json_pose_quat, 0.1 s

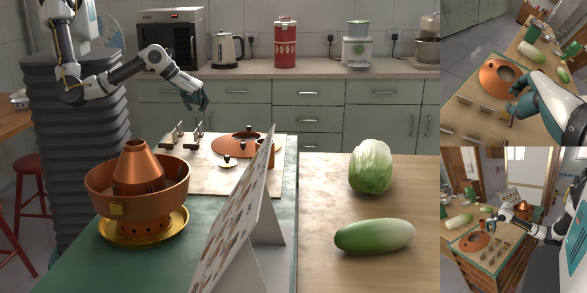R 469 -308 161, 7 19 -98, 98 -21 3, 23, tips 15 27 124, 23 66 125, 6 66 125, -10 41 66, -21 39 60. Base. Camera 569 -1760 567, -1 93 -36, 100 0 -4
{"arm": {"position": [0.469, -0.308, 0.161], "rotation": [0.051, -0.774, -0.625, -0.089], "gripper": 0.023, "thumb": [0.015, 0.027, 0.124], "index": [0.023, 0.066, 0.125], "middle": [0.006, 0.066, 0.125], "ring": [-0.010, 0.041, 0.066], "little": [-0.021, 0.039, 0.060]}, "base": [0.000, 0.000, 0.000]}

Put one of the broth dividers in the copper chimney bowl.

{"arm": {"position": [0.460, -0.292, 0.115], "rotation": [0.057, -0.765, -0.636, -0.081], "thumb": [0.015, 0.028, 0.124], "index": [0.023, 0.065, 0.125], "ring": [-0.010, 0.041, 0.065]}}
